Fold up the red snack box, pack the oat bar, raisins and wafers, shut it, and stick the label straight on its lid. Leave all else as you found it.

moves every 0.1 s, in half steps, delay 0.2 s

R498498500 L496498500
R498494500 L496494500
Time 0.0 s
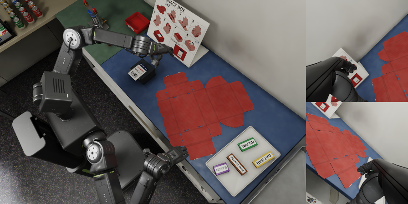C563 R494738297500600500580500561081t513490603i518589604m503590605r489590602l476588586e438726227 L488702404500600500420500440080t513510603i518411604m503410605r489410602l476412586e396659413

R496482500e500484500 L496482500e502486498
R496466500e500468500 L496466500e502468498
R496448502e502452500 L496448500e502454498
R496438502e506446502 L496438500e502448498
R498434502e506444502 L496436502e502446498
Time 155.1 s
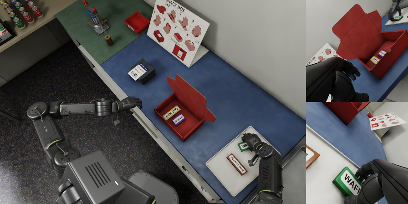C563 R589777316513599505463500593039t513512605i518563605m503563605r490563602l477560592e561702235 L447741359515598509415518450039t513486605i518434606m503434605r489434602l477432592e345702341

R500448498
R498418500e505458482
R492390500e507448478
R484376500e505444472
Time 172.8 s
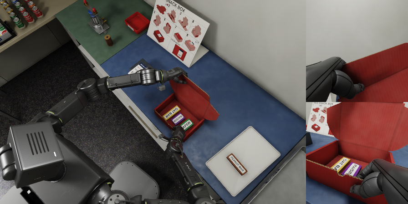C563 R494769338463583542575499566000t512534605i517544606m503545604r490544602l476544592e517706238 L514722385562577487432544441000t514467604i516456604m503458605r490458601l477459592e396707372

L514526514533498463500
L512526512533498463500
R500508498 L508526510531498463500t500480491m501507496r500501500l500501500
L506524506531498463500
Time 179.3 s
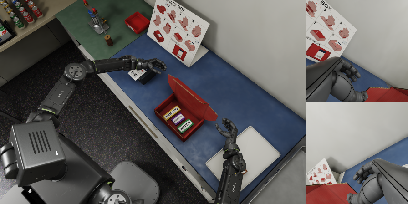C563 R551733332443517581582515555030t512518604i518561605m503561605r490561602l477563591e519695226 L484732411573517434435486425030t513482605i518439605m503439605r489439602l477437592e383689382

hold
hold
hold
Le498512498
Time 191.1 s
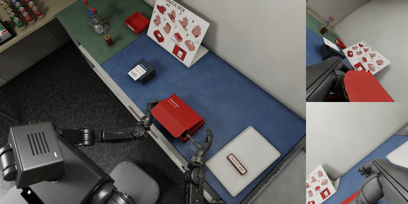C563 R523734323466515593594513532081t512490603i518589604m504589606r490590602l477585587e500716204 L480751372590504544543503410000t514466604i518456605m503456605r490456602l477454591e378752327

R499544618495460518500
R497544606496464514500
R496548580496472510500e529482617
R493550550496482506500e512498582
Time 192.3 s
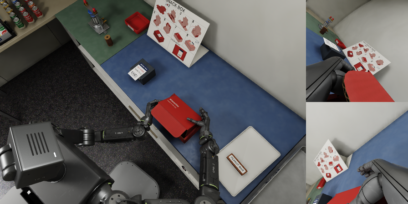C563 R523751352433509574573527563081t513489603i518589604m504589606r491590602l482585587e515711241 L480751371590504543543503410000t513467604i518456605m503456605r490456602l477454591e378752327

Rl492506497
Rl491504498 Lt500484494i499506498m501508496
Rl491504498 Lt500494498i500502499m500503498r500501499
Rl490505497 Lt500501500i500499500m500499500r500499500
Rt499500500l489505497 Lt500501500l500498500
Lt500501500i500498500m500498500r500498500l500497500
Rl489505497 Lt500502500i500498500m500498500r500497500l500497500
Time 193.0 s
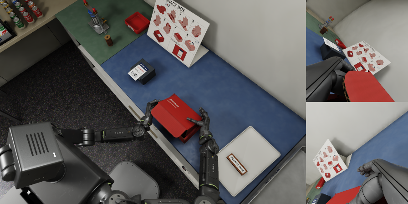C563 R523751352433510574573527563081t513489603i518589604m504589606r490591601l481587586e516710241 L480751371590504543543503410001t514468605i519455605m503454605r489455602l477454591e378752327

Rt499500500l489504497 Lt500505500i500495500m500495500r500494500l500495500
Rl489504497 Lt499510499i500489500m500490500r500488500l500493500
Rt498500500l489504497 Lt499514500i500485500m500488500r500485500l499487501
Rl489503497 Lt499517500i499483500m500485500r500482500l499485501
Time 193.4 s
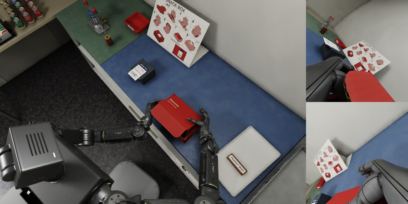C563 R523751352433510574573526563081t513490603i518589604m504589606r490590602l479589585e516710241 L480751371590504543543503410009t513472605i519451605m503450605r490450602l478449591e378752327

Rl489503497 Lt500518500i499482500m500483500r500487501l499481500
Rl489503497 Lt500518500i499482500m500481500r500483500l500482497
Lt501516500i500483500m500480500r500482500l500485495
Rl489503497 Lt500515498i500486499m500484500r500483499l501491496
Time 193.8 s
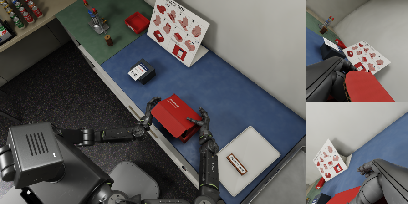C563 R523751352433511574573526563081t513490603i518589604m504589606r490590602l478589585e516710241 L480751371590504543543503410050t512492605i518428605m503431605r489430603l476427592e378752327

Rl489503497 Lt500510498m500490500
Rl489503497 Li500497499m500495500r500495500l499494497
Rl489503497 Lr500498500l499496498
Rt498499500l489503497 Ll499497498
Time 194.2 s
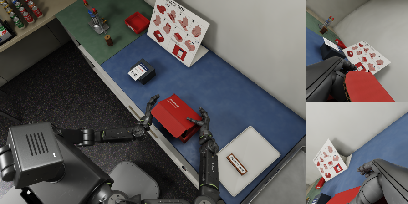C563 R523751352433511574573526563081t513490603i518589604m504589606r490590602l477589585e516710241 L480751371590504543543503410080t513509603i518411604m503412605r489411602l477416588e378752327

hold
Li500497499
Rl490503497
Rl490503497
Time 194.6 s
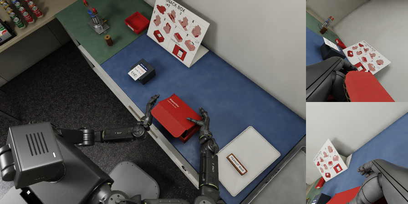C563 R523750352433511574573526563081t513490603i518589604m504589606r490590602l477589585e516710241 L480751371590504543543503410080t513511603i518414605m503410605r489410602l477414587e378752327

Rl490503497
Rl490503497
Rl490503496
Rl490503496
Rt499500500l491503496
Rl491504496 L496500498
Rl491504496 L492500494
Rl492504496 L479498481
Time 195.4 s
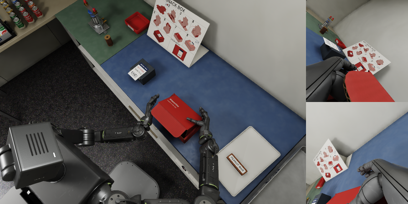C563 R523750352433511574573526563081t513489603i518589604m504589606r490590602l477589585e516710241 L480751371590504543543503410080t513511603i518411604m503410605r489410602l477414587e378752327

Rl492504496 L465494469
R496514498l492504496 L449494459500502502500
Rl492504496 L439492456498506506500e434510488
Rl492505496 L433490458496514514500e416506500
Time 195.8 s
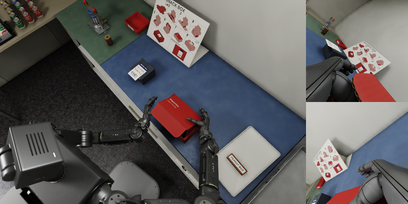C563 R523751352433510574573526563081t513490603i518589604m504589606r490590602l478589585e516710241 L476750368590504543543503410080t513511603i518411604m503410605r489410602l477414587e375753325

Rl492505496 L427488462493522522500e404498511
Rl492504496 L427484464491530528500e397490523
Rl492504496 L429482466493532532500e401482533
Rl492504496 L447480466503534532500
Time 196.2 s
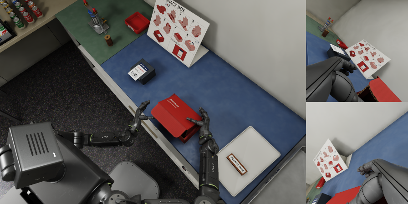C563 R523751352433510574573527563081t513490603i518589604m504589606r490590602l479590584e516710241 L465749361593514535535503406080t513511603i518411604m503410605r489410602l477413587e362754324

Rt498499499l491504496 L467480467513532530500
Rl491504496 L487482468523532527500
Rl491504496 L501482470529530525500
Rt498500500l491503496 L509482470531528523500
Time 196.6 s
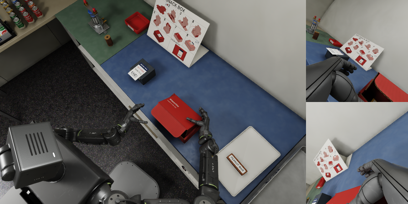C563 R523751352433510574573527563081t513490603i518589604m504589606r490590602l479590584e516710241 L457746354594530518516510402080t513511603i518411604m503410605r489410602l476413586e348751330

Rt498501500 L511484470533528521500
L511486468533528521500
Rt498501500l491504497 L511488470533528521500e497482544
L513490470533528523500e499480546
